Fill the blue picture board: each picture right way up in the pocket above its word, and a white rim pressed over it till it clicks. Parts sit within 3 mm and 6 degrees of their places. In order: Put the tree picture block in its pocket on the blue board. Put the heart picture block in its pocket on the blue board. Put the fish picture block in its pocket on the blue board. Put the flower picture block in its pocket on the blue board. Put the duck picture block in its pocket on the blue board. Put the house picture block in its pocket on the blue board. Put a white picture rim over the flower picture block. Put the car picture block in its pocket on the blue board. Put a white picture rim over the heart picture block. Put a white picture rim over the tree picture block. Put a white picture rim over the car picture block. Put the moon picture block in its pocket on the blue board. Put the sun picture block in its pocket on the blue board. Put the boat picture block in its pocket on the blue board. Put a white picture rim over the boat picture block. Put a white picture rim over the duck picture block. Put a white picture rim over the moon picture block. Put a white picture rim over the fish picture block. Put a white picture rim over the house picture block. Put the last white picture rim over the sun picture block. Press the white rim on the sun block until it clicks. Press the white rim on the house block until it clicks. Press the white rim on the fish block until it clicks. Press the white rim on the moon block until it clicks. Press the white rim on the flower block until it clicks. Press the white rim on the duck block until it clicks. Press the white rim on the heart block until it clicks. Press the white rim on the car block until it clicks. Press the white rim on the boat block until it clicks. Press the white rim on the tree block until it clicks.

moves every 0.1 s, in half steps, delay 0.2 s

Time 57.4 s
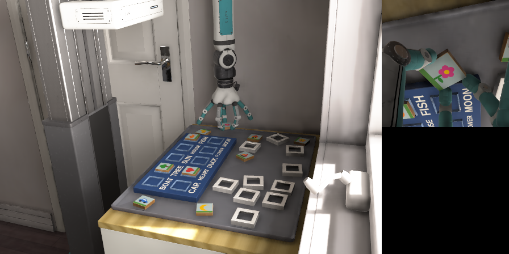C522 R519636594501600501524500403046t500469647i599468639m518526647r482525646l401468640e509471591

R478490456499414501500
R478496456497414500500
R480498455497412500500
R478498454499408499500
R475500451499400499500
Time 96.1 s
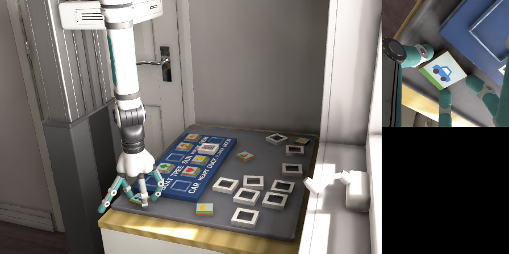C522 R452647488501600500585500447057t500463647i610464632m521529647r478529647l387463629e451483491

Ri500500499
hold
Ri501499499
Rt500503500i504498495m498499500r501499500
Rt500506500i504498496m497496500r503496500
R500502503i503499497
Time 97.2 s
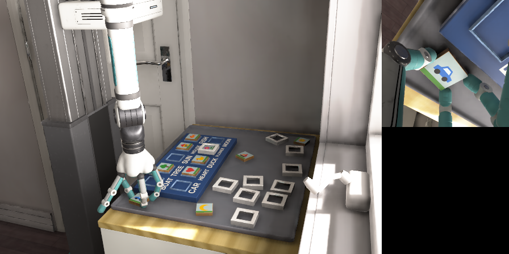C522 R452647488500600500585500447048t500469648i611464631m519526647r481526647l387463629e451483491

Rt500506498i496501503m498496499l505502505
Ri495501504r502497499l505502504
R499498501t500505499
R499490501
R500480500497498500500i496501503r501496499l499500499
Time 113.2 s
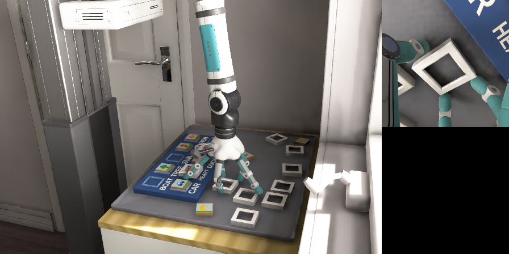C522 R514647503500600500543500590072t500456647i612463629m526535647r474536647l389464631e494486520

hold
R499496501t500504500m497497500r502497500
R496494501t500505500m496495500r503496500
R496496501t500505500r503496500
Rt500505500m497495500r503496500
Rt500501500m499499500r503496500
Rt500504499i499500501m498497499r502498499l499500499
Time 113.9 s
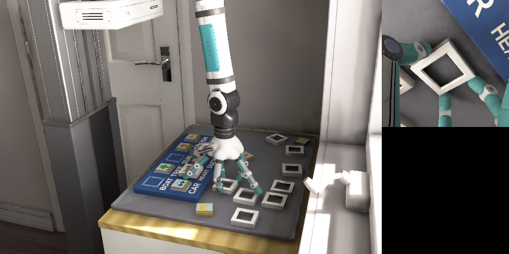C522 R514647504500600500543500590064t500460647i612463629m523532647r476532647l389464631e494485520

Rt500505498i495502504m497496498r502497499l502501502
Rt500506498i494502505l504501503
Rt500507498i494502505m497495499r502496499l504501504
Ri494502505m498495499
R500488500t500506499i494502505l501500501
R497476500
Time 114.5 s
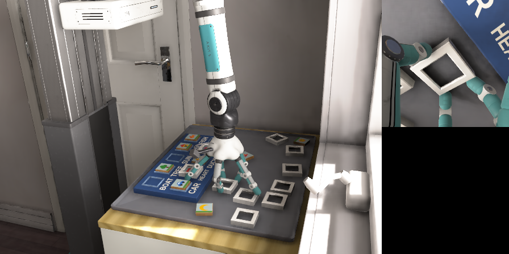C522 R514647504500600500543500590062t500461647i607465634m522531647r477532647l394465635e494485520

R490466504i495502503l502501501
R478460512
R454456522500498500500
R427460535500496500500t500506498i498500501l504501503
R403470548500494500500r501496499l505502503
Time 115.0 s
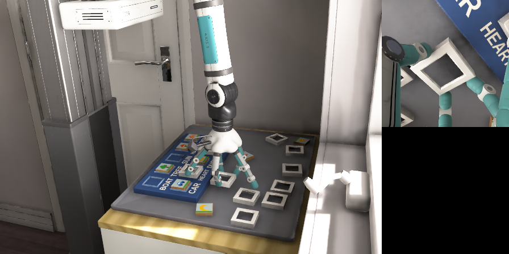C522 R511639505500600500543500590062t500461647i600468639m522531647r477532647l396466637e492476520

R389478554500492500500
R383490556500494500500
R385502555501494501500
R396512549501494501500
R414518542500496500500
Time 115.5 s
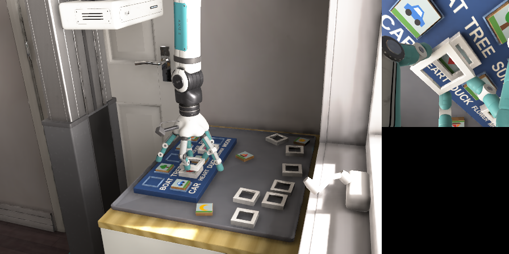C522 R484634518500600500538500593062t500461647i598468640m522531647r477532647l402468640e486470515

R442516528500498500500
R468512516
R487506507
hold
hold
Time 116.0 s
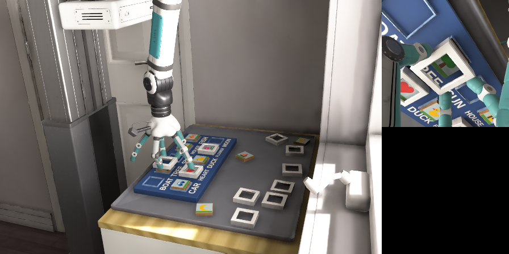C522 R467637526500600500535500594062t500461647i598468640m522531647r477532647l402468640e482476509

Rm499494499r501495499
Rm499495499r501496499
R497506503t500505499i502500499m500496499l499499499
R497512506t500504499i503499498r500497499l497499498
R499516504i504499497l496498498
R499514501t500504499i505499497m499497499r500498499l495498497
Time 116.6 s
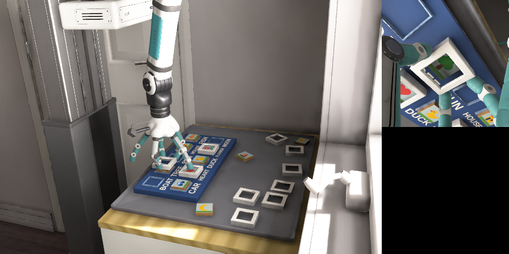C522 R467639527500600500535500594062t500460647i599468640m522531647r477531647l401468639e482477509

R497512500i505499497l496499497
R499508499l497499498
Rt500504499i503499498l497499498
R499500501r500498500l497499498
hold
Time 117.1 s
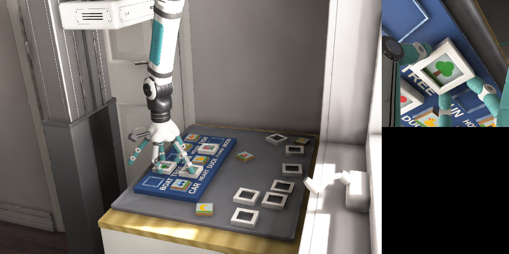C522 R467642527500600500535500594062t500460647i605466635m522531647r477532646l395466636e483480509

Ri501499499
Rt500503499m500498500r500499500
Rt500501500i500500499m500499500
Rt500499500i500501500m500501500r500501500
Rr499501500
Rt500499500m501501500
Rt500499500m501501500r499501500
Rt500497500m502503500r498503500
Rt500496500m503503500
Rt500498500i502499499m503503500l498499498
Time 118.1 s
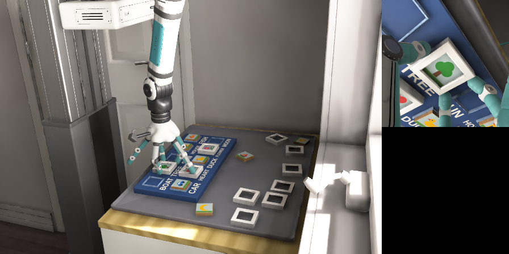C522 R467642527500600500535500594067t500458647i607466634m523533647r475533647l393465634e483480509

Ri503498497l496499497
Ri504498497l496499496
R499488501t500501499i503499497l496499497
R500476500
R506466494
R515462490i501499499
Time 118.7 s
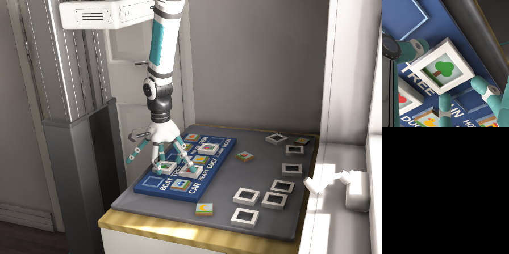C522 R467640527500600500535500594072t500456647i611464631m526536647r474535647l389464630e483478509

R538468476500502500500
R560480461
R579492448500502500500
R590498440500504500500
R595498437500504500500
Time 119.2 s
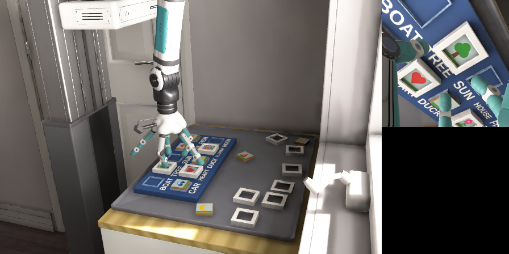C522 R477633521500600500536500593072t500456646i613463629m526536647r474535647l388464630e485469514

R598498437500504500500
R597498435500504500500
R597500435500504500500
R597502435499504499500
R594504438499504499500
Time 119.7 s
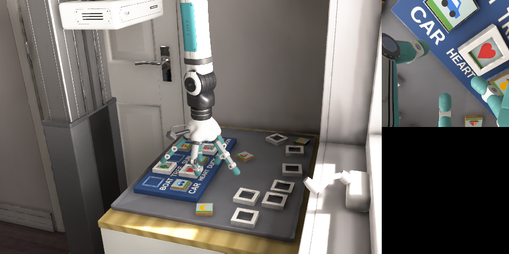C522 R503633503499600500539500592072t500456646i613463629m526536647r474535647l388464630e489472517

R583512447499504499500
R569516455
R546516470
R525512483500502500500
R510506493
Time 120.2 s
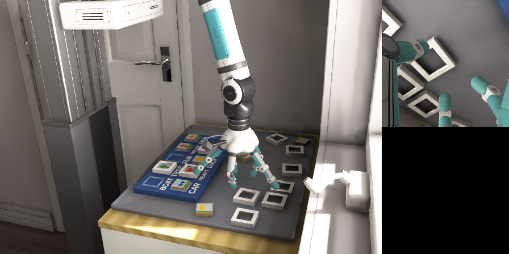C522 R525636489500600500542500591072t500456646i613463629m526536647r474535647l388464630e492483518

R501500499
hold
hold
R499512501500500497500
R499526501
R497534503
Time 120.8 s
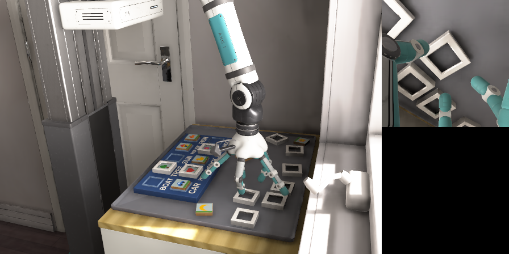C522 R528638487499600500543500590072t500456646i613463629m526536647r474535647l388464630e492485518

R499532501
R497526500
R497516500
R497506500
R499500501
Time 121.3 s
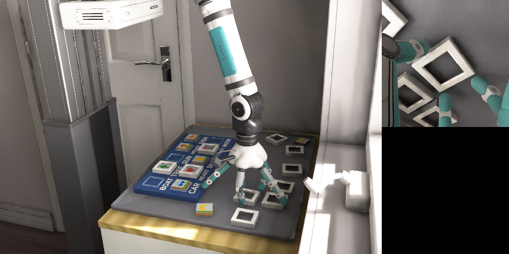C522 R527646487500600500543500590072t500456646i613463629m526536647r474535647l388464630e492493517

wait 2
Rt500503500m497496499r502497500
Rt500505500m496495499r503496500
Rr503496500
Rt500505500m497496500r503496500
Rt500499500m501500500r503496500
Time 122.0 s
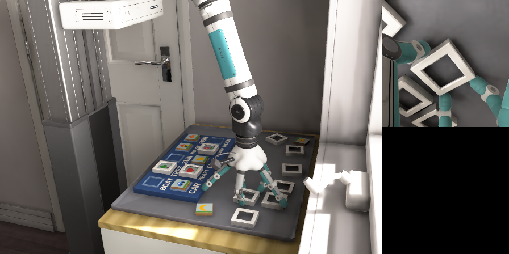C522 R527647488500600500543500590065t500459646i613463629m524532647r476533647l388464630e492493517

Rt500503499i499501501m499498499r502498499l501500501
Rt500505499i495502505m498497499r502497499l504501503
Rt500507498i494502505l505502504
Rt500505499i494502505l505502505
Ri495502504l506502505
R499494501i494502504m499496499r501496499l506502505
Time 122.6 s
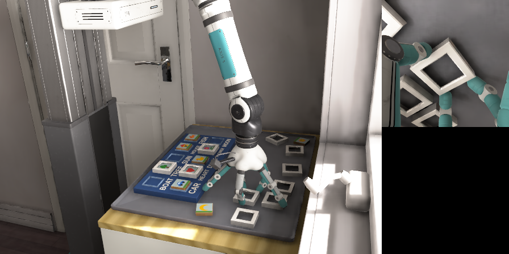C522 R527647488500600500543500590062t500461647i608465634m522532646r478532647l392465633e492493517

R499482501i494502504
R496470501500502500500
R489460503500508500500i496501503l502500501
R472456506500524500500
R453458510500542500500
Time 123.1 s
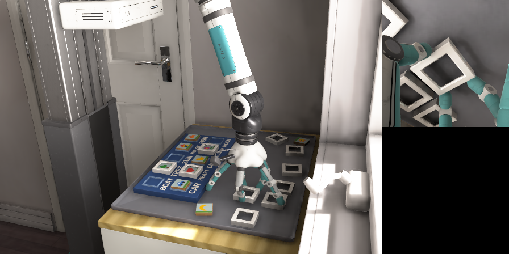C522 R527642488500600500545500589062t500460647i600467639m522531646r477532647l398467638e492487517

R432466515500560500500l502501501
R420472519500574500500
R410482521500582500500
R408492522501584501500
R407500521501584501500
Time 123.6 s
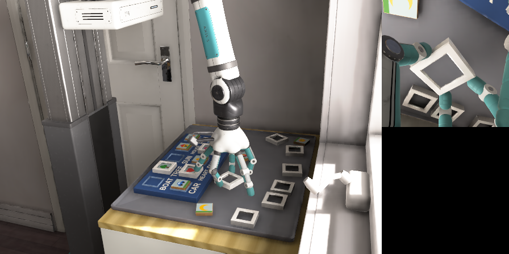C522 R511634491501600499582500557062t500460647i598468640m522531646r477531647l401468640e486474514

R408504522500584500500
R414508522499578499500
R425514519499566499500
R442516513499550499500m500496500r500496499l501500501
R465514507500532500500
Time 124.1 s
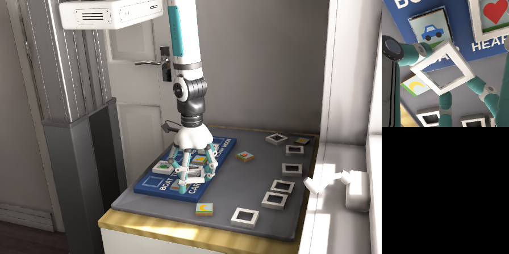C522 R488635497501600499599499486062t500460647i598468640m522531646r477531647l401468640e478471507

R483508506500516500500
hold
hold
hold
R499506501501502501500i501500499m500497499r500497499l499500499
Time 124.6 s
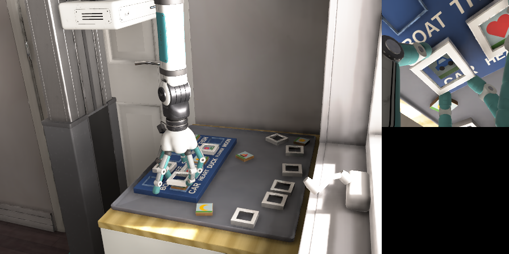C522 R482637499501600498594499466062t500460647i598468640m523531647r477531647l402468641e477473506

R500512500t500504499i502499498m500498499r499498499l498499498
R500516500t500503499i504499497l496499497
R500514500500500500500i505499497m500499499r500498500l495498497
R497512503i505499497l495498497
R499508501t500503499i504499497r500499500l496499497
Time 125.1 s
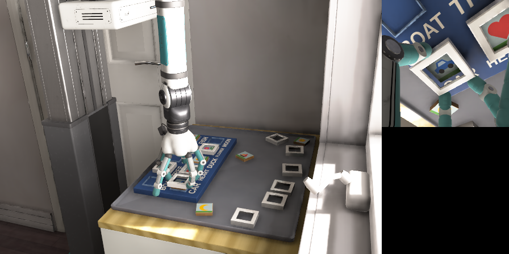C522 R482640498500600499594500465063t500460647i601467639m523531647r476531646l399467639e477476505

Ri503499498l497499498
Ri503499498
Ri502499498l498499498
Rt500502499m500499500l497499498
Rt500502500i501500499
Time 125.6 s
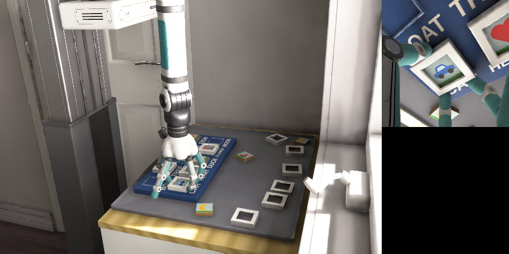C522 R482642499500600499594500465063t500460647i607465635m523532646r476532647l393465635e477478505

Rt500501500i501500500r500499500l498499498
Rt500499500m501500500r500501500l499500499
Rm501501500r499501500
Rt500499500r499501500
Rt500499500m501502500r499501500
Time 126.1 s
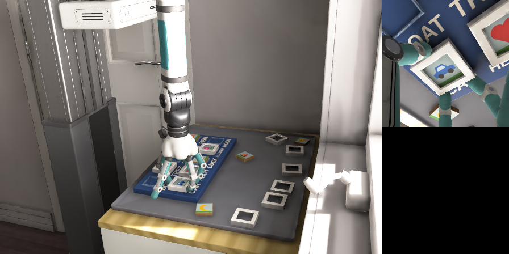C522 R482642499500600499594500465065t500459647i608465634m523532646r476532647l395466636e477478505

Rt500497500m502502500r498502500l497499498
Ri501500499m502502500r498503500l496499497
Ri503499497m501502500l495498496
Ri504498496l495498495
Ri504498496l496499496
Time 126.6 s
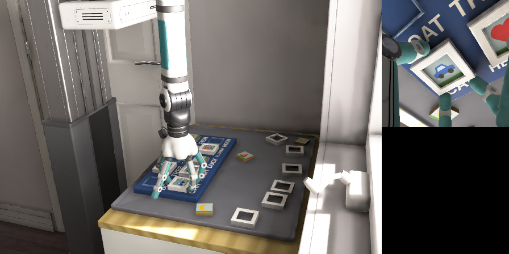C522 R482642499500600499594500465071t500456647i607466634m525534646r474535647l393465635e477478505

R497488500i503499497
R499476499500502500500l497499498
R501466496503508500500l498499498
R506462491506516503500l496499497
R515468476501534501500l496499496
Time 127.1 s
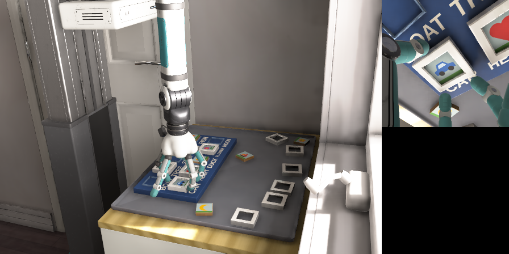C522 R482639498500600499593500464072t500456647i612464630m525535646r474536647l391465633e476474505

R522480460497554500500
R531492449497572500500l498499498
R535498442499584499500l496499496
R536502437500590500500l496499496
R536506437500590500500l498499498
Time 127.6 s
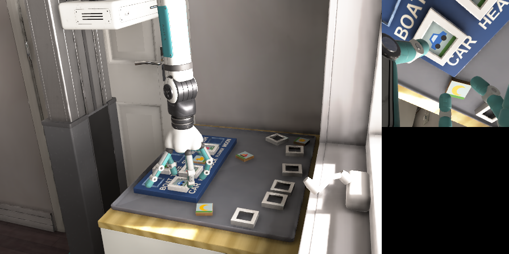C522 R488633489500600500567500426072t500456647i612464629m525535646r474536647l389464631e475471505

R533512446500580500500l498499498
R526516456499566499500
R517516472499544499500l499500499
R508512483500526500500
hold
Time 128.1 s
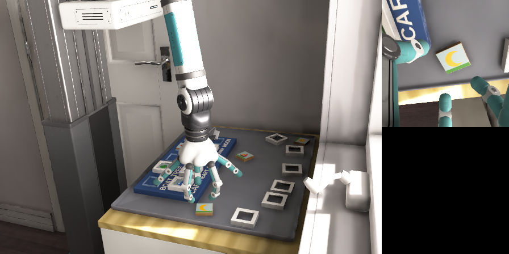C522 R496637474500600500503500400072t500456647i612464629m525535646r474536647l387463629e475479503

R500500500
R499498501499500499500
hold
R499498501
Rt500502500m499499500r502498500
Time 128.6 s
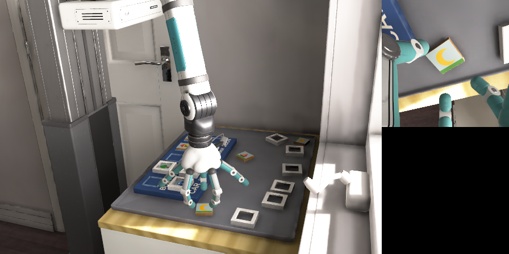C522 R497638473500600500495500400072t500456647i612464629m525535646r474536647l387464629e475480503

R501506501t500505500m497496500r503496500
R503514500499500501500t500505500r503496500
R500520500t500505500m497496500r503496500
R499520501t500504499m498497499r503497499l501500500
R499526501t500515495i497501503m493490496r508489496l504501503
R499528501t500501500i501500500m500499500r501499500l500499500
